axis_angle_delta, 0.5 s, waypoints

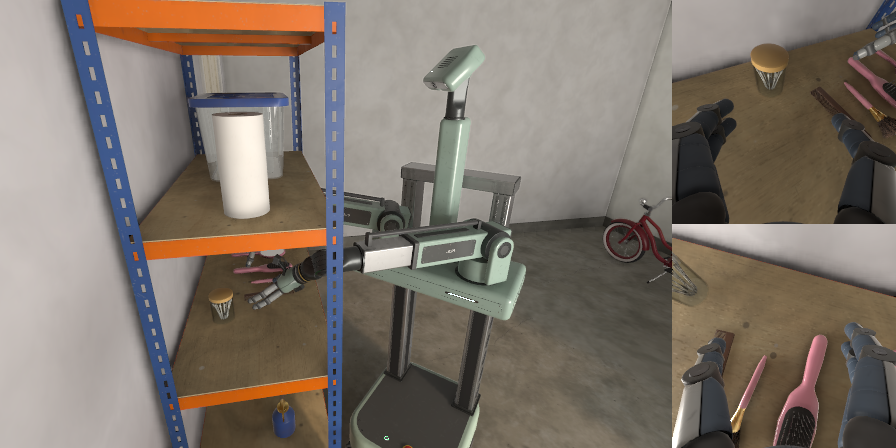R 403 -602 107, 52 -24 -82, -42 -91 0, 126, tips 0 -75 146, 12 74 147, -12 74 146. L 547 -336 124, 15 -80 -58, -97 -22 6, 109, tips 0 64 146, 12 -63 147, -12 -63 147. Camera 1206 369 733, -77 -52 -38, -56 83 0

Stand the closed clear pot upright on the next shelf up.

right position: 0.0 0.0 0.0; thumb: 0.0 0.0 0.0; index: 0.0 0.0 0.0; middle: 0.0 0.0 0.0
left position: 4.6 -7.0 -2.2; rotation: 0.09 -0.80 0.60 3.9; gripper: 11.0; thumb: 0.0 0.0 0.0; index: 0.0 0.0 0.0; middle: 0.0 0.0 0.0
